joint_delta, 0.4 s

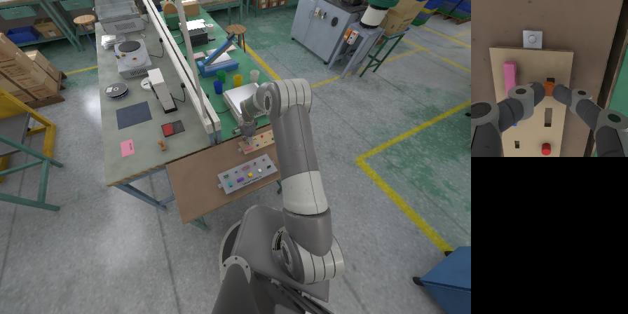R joints -29 56 3 84 -16 46 -24, 597 324 48, 0 0 -100, 70 72 0, 7, tips 0 -17 176, 30 110 169, 0 13 177, -30 111 168. Torso joints 832. Base. Head 20 60. Camera 3 180 884, 47 17 -87, 34 -94 0

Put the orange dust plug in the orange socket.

R544405505658514426492493t500506498i500498501m500490496r500496503 B500500500
